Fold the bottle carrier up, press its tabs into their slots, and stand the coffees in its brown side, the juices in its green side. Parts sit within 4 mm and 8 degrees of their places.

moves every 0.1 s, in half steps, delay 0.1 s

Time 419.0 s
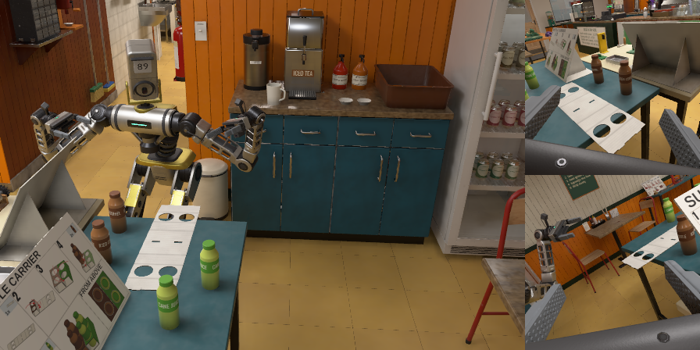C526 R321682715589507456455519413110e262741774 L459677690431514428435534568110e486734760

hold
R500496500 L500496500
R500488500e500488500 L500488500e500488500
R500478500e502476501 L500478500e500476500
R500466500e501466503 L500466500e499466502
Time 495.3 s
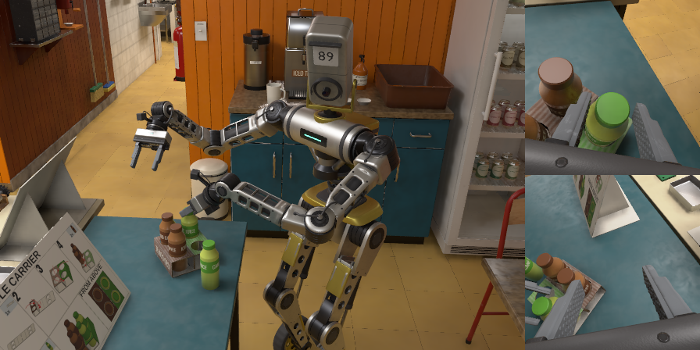C526 R407674609480564426404500526065e457685690 L444704593437564543557500582066e543684540

hold
L506490496
L517474488
L531460473
L546452456501496498500
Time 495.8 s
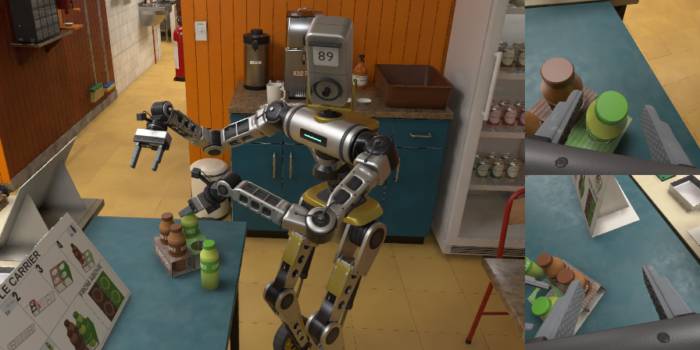C526 R407674609480564426404500526065e457685690 L445702592437564543557500582066e544683539

L554454435500490500500e549494455
L559464415500484500500
L563476402501480498500
L564480395501478498500
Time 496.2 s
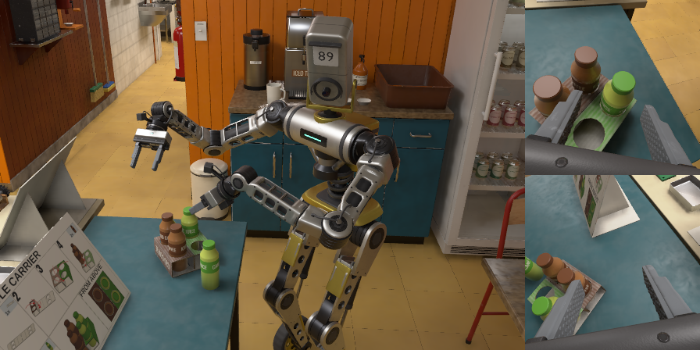C526 R407674609480564426403500526065e457685690 L456693579434564539551500586066e554681529

L564482395500476500500
L565482394500476500500
L555492400500478500500
L538508412500480500500
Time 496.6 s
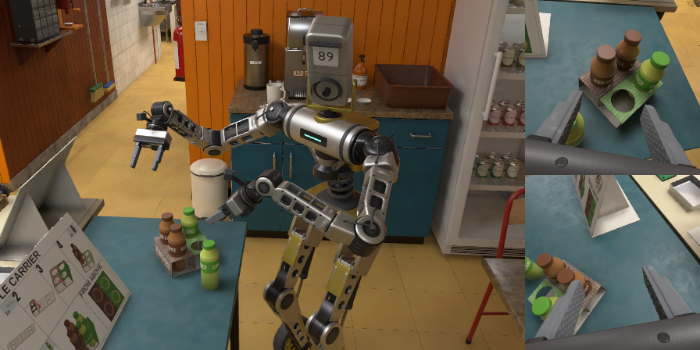C526 R407674609480564426403500526065e457685690 L470688557428564527536500593066e573679519

L515524441501486498500
L492532476
L485528499
L489514504
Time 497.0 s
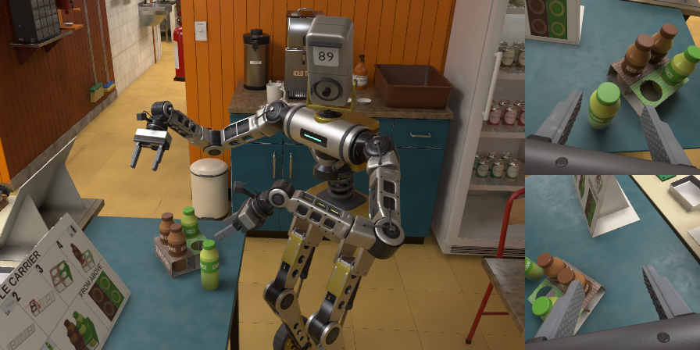C526 R408674609480564426403500526065e457685690 L475692544426564520526500597066e582680518

hold
L500500500
hold
L496508500
L485520504
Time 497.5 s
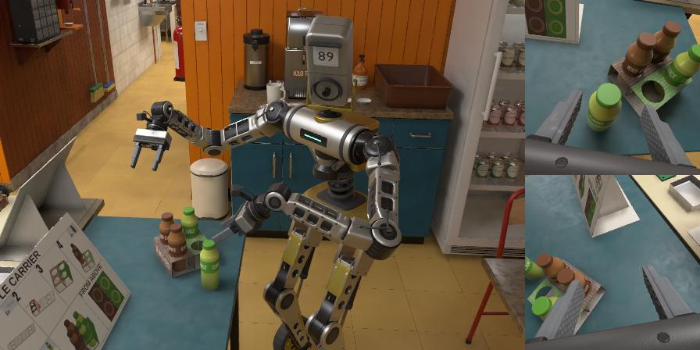C526 R407674609480564426404500526065e457685690 L473694544426564520526500597066e581681518

L474532508
L468538507
L468538507
L472534507
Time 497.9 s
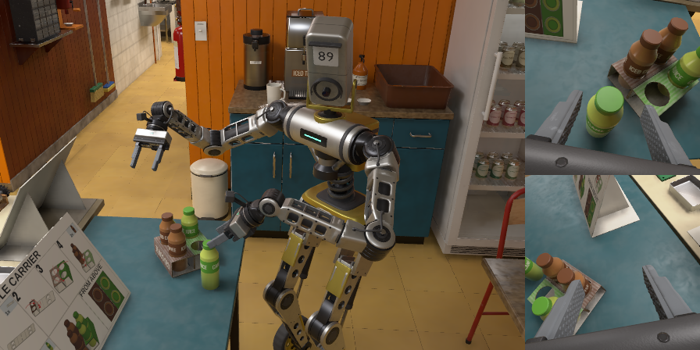C526 R407674609480564426404500526065e457685690 L468700545426565520526500597066e577683520

L480524504
hold
hold
hold
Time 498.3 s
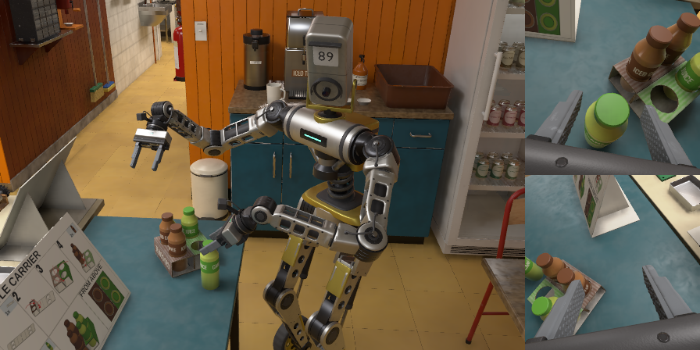C526 R407674609480564426404500526065e457685690 L464705546426565520526500597066e574686522

hold
L500500500500500500460
L500500500500500500460
L500500500500500500460
L500500500500500500465
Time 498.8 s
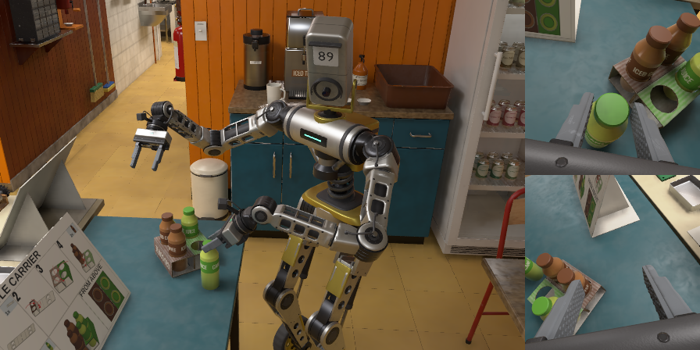C526 R407674609480564426404500526065e457685690 L464705546426565520526500597035e574686522

hold
hold
L500474500
L499444502
L494408513499502502500
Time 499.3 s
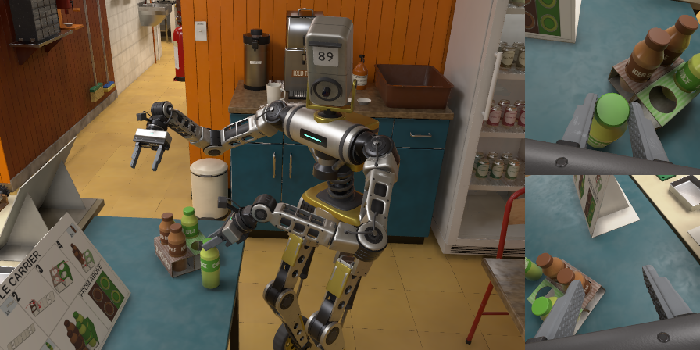C526 R407674609480564426404500526065e457685690 L464702546427565520526500597035e574685522

L489394532499506502500
L476412568499510502500
L464444602499516502500
L458478620502520501500
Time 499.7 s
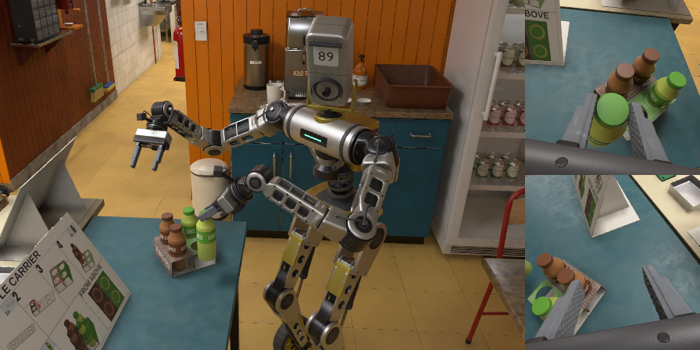C526 R407674609480564426404500526065e457685690 L459682560428565525533500594035e560676523

L461500612502518501500
L475522575500512500500
L490534535499506502500
L498526508
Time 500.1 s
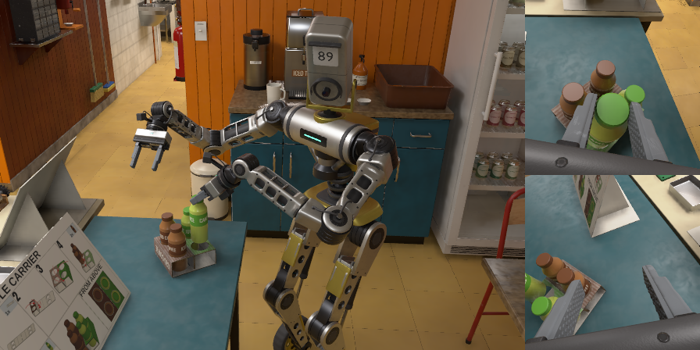C526 R407674609480564426404500526065e457685690 L453685576431565532542500591035e551677528

hold
hold
L498510499
L499524497
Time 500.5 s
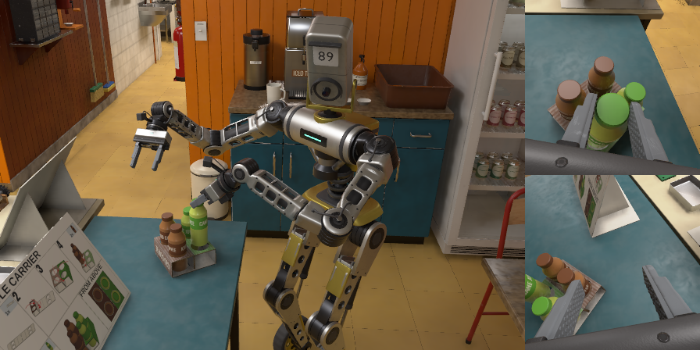C526 R407674609480564426404500526065e457685690 L453687577430564532542500591035e552679529

L501536498
L503542499
L500552500
L500554500
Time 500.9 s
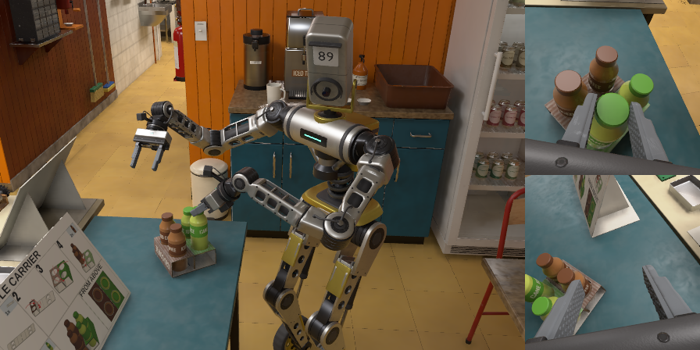C526 R407674609480564426404500526065e457685690 L453695577430564532542500591035e553682530

L500544500
L503530499
L503514499
hold
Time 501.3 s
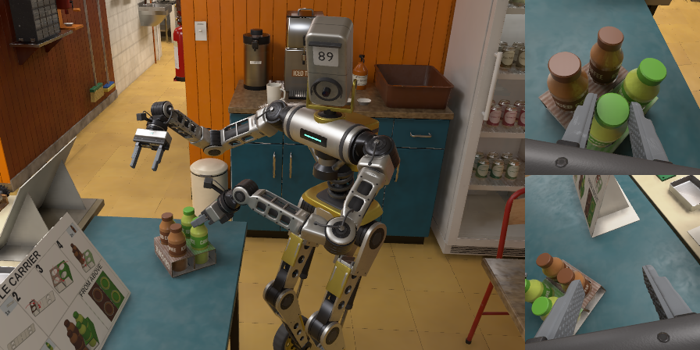C526 R407674609480564426404500526065e457685690 L453704577430564532542500591035e556687531

hold
L500502500501500498530
hold
hold
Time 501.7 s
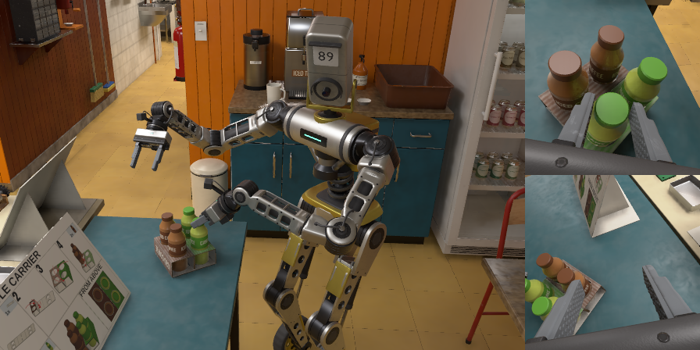C526 R407674609480564426404500526065e457685690 L453704577430564532542500591056e556687531

hold
L502496501
L512482494
L527464486
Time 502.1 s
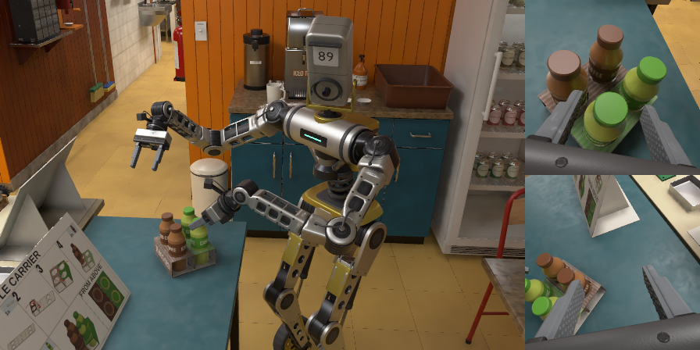C526 R407674609480564426404500526065e457685690 L454703576431564532542500591065e556686530

L538444481
L546430478
L546418478
L543418481
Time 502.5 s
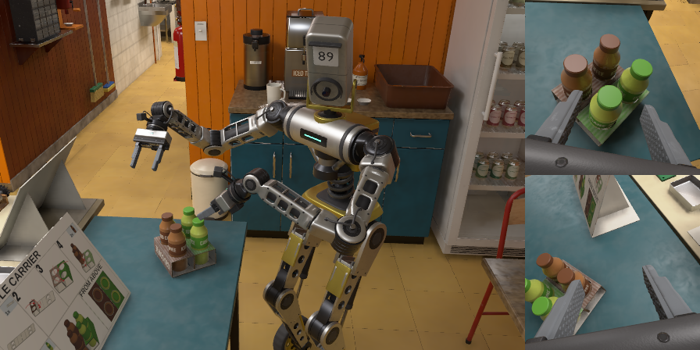C526 R407674609480564426403500526065e457685690 L462691572430564532542500591065e560682526

L534432485
L522452491
L512474494
hold
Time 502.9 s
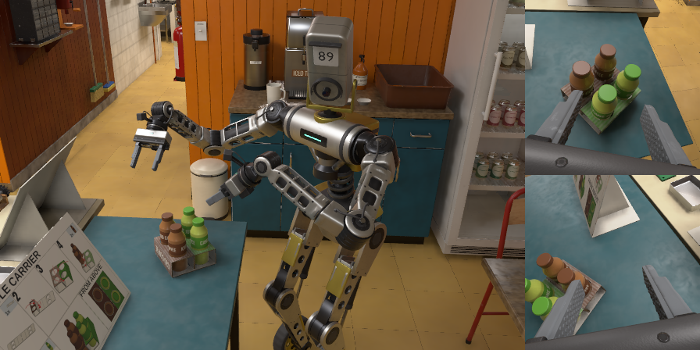C526 R407674609480564426403500526065e457685690 L469678570430564532542500591065e563676521

hold
hold
hold
hold
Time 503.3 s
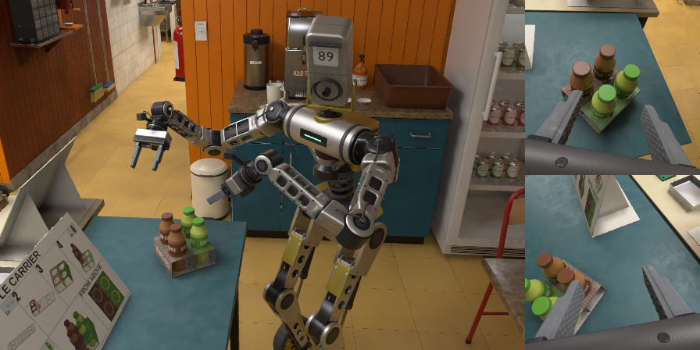C526 R407674609480564426404500526065e457685690 L469677569431564532542500591065e563675521

hold
hold
hold
hold
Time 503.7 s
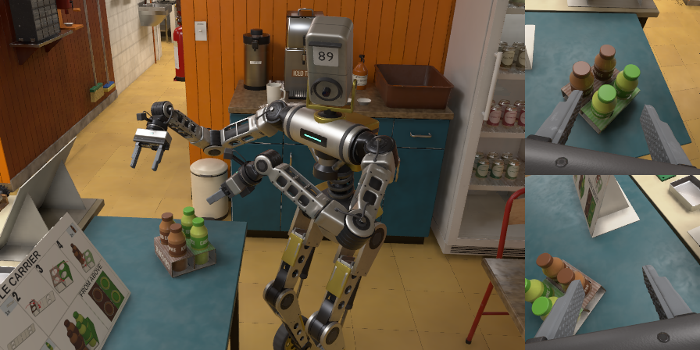C526 R407674609480564426404500526065e457685690 L469677569431564532542500591065e563675521

done
